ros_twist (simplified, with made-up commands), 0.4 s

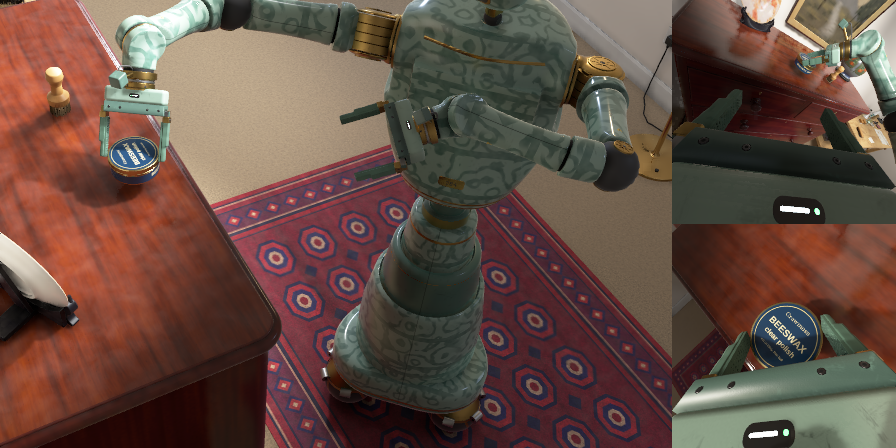R 534 -584 81, 63 14 -76, 22 -97 1, 98. L 442 -184 146, 39 -87 -31, -82 -48 31, 110. Camera 1661 29 1280, -66 -12 -74, -27 96 8

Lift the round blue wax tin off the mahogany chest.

right_twist: {linear: {x: -0.028, y: 0.198, z: 0.052}, angular: {x: 0.00, y: 0.00, z: 0.22}}
right_gripper: {position: 0.088}
left_twist: {linear: {x: 0.032, y: -0.044, z: -0.043}, angular: {x: -0.30, y: -0.33, z: -0.24}}
left_gripper: {position: 0.110}
